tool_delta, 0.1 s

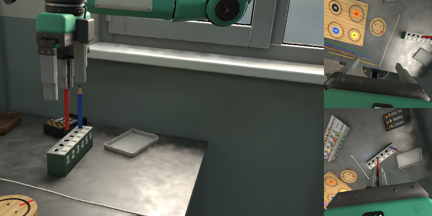R -221 245 866, 0 100 0, 62 0 79, 6. L -155 174 613, 0 100 0, 18 0 98, 110. Camera 457, 2 32 95, 100 -6 0

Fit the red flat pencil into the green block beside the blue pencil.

R506509501500500480494 L500500500500500500500
